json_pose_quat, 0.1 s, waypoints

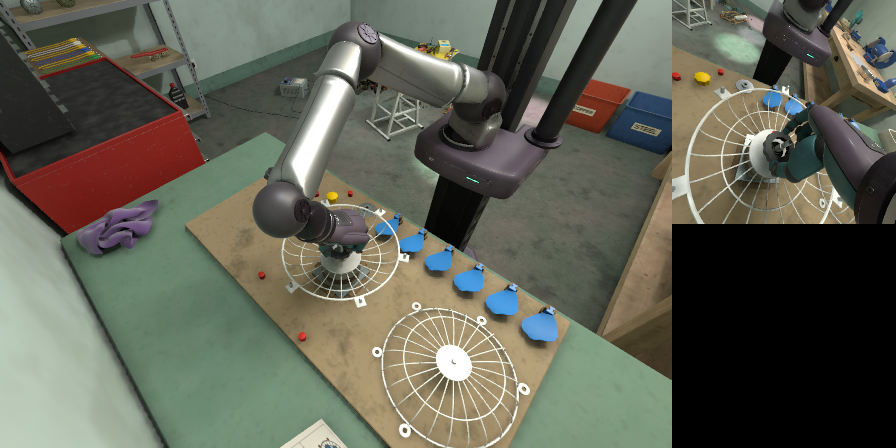R 533 -6 125, -3 -12 -99, -97 26 0, 29, tips 15 16 124, 15 75 125, 6 45 62, -10 42 56, -22 42 51. Base. Camera 795 263 626, -45 -48 -76, -70 71 -3
{"arm": {"position": [0.533, -0.006, 0.125], "rotation": [0.047, 0.607, -0.793, 0.037], "gripper": 0.029, "thumb": [0.015, 0.016, 0.124], "index": [0.015, 0.075, 0.125], "middle": [0.006, 0.045, 0.062], "ring": [-0.010, 0.042, 0.056], "little": [-0.022, 0.042, 0.051]}, "base": [0.000, 0.000, 0.000]}

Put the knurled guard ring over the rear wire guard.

{"arm": {"position": [0.533, -0.005, 0.119], "gripper": 0.014, "thumb": [0.016, 0.034, 0.121], "index": [0.017, 0.058, 0.121], "middle": [0.006, 0.044, 0.063], "ring": [-0.011, 0.042, 0.056], "little": [-0.021, 0.041, 0.052]}, "base": [0.000, 0.000, -0.001]}
